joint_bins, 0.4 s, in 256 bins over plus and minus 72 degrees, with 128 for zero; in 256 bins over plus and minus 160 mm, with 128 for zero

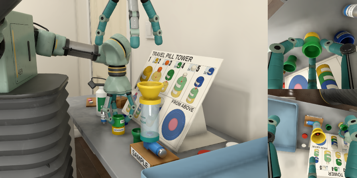R joints 119 42 -82 108 -112 138 110, 402 -201 324, 0 0 -100, 0 100 0, 142, tips 0 -82 147, 71 41 147, -71 41 147. L joints 76 22 -79 121 -145 128 157, 380 51 54, 0 1 -100, -26 96 0, 42, tips 0 28 147, 26 -15 146, -25 -15 147. Torso joints 336. Base. Camera 348 -762 340, 10 97 -22, 99 -11 0

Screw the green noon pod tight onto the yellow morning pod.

128 128 128 128 128 128 128 255 128 128 128 128 128 128 128 128 128 130 128 124 128 132 121 110 41 128 112 120 109 139 117 147 140 116 128 128 128 128
